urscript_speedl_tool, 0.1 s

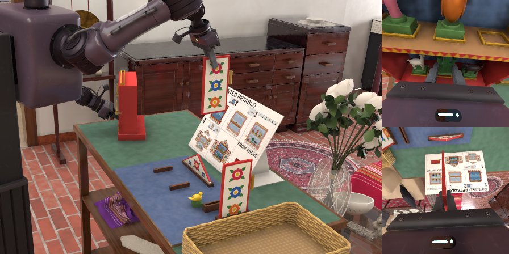R 94 392 1572, 38 90 20, -48 0 88, 7. L -264 768 1996, 86 50 11, 13 0 -99, 33. Base. Camera 825, 2 37 93, 100 -4 0

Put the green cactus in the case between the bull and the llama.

speedl(in_tool([0.000, 0.000, 0.000, 0.00, 0.00, 0.00]), a=5) # right
rq_move(255) # right
speedl(in_tool([-0.012, 0.000, 0.001, 0.00, 0.10, 0.00]), a=5) # left
rq_move(201) # left
set_base([0.000, 0.000, 0.00])
